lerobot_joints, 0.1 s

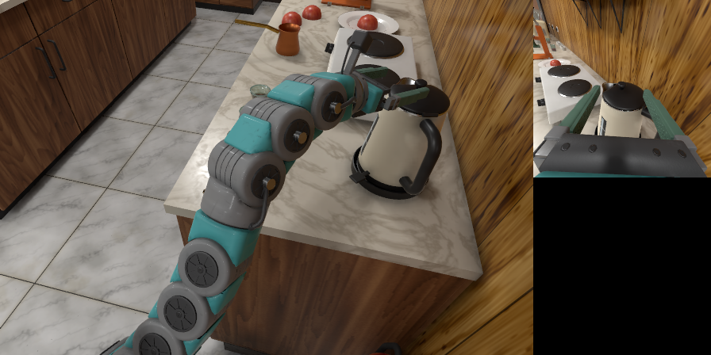R joints -12 -8 21 8 -120 22 -164, 75 -664 1163, 8 -98 -18, -100 -9 3, 80. Torso joints 213. Camera -268 -149 1489, 57 -38 -72, -52 -85 4
{"j1.pos": -12.2, "j2.pos": -8.0, "j3.pos": 21.4, "j4.pos": 7.6, "j5.pos": -120.0, "j6.pos": 22.1, "j7.pos": -163.8, "grip.pos": 100, "t1.pos": 213.5}

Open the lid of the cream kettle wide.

{"j1.pos": -9.7, "j2.pos": -8.0, "j3.pos": 23.7, "j4.pos": 7.5, "j5.pos": -120.9, "j6.pos": 19.7, "j7.pos": -161.0, "grip.pos": 50, "t1.pos": 213.5}
